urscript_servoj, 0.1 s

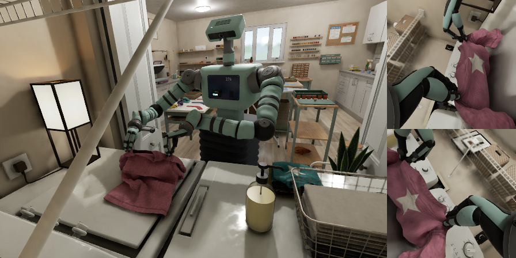R joints 32 43 -28 96 52 -30 3, 600 -176 130, 61 21 -76, 57 55 61, 0, tips 14 35 106, 18 45 106, 2 39 105. L joints 55 21 -64 101 17 -95 80, 534 -14 119, 60 21 -77, -76 43 -48, 0, tips 13 -31 106, 19 -42 105, 3 -38 105. Torso joints 344. Base. Camera 1015 464 470, -76 -55 -35, -57 82 -6
servoj([0.5616, 0.7481, -0.4809, 1.6832, 0.9005, -0.5165, 0.0517]) # right
rq_move(255) # right
set_thumb([0.014, 0.035, 0.106]) # right
set_index([0.018, 0.045, 0.106]) # right
set_middle([0.002, 0.039, 0.105]) # right
servoj([0.9613, 0.3686, -1.1129, 1.7601, 0.2888, -1.6584, 1.3934]) # left
rq_move(255) # left
set_thumb([0.013, -0.031, 0.106]) # left
set_index([0.019, -0.042, 0.105]) # left
set_middle([0.003, -0.038, 0.105]) # left
set_torso([0.344])
set_base([0.000, 0.000, 0.0000])

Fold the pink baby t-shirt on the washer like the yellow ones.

servoj([0.5039, 0.7599, -0.4748, 1.7190, 0.8814, -0.5042, 0.0479]) # right
set_thumb([0.016, 0.065, 0.092]) # right
set_index([0.016, 0.023, 0.096]) # right
set_middle([0.004, 0.031, 0.101]) # right
servoj([0.9301, 0.3474, -1.1437, 1.7675, 0.2526, -1.6904, 1.4363]) # left
set_thumb([0.016, -0.060, 0.093]) # left
set_index([0.015, -0.024, 0.096]) # left
set_middle([0.004, -0.030, 0.100]) # left
set_base([0.000, 0.000, -0.0005])
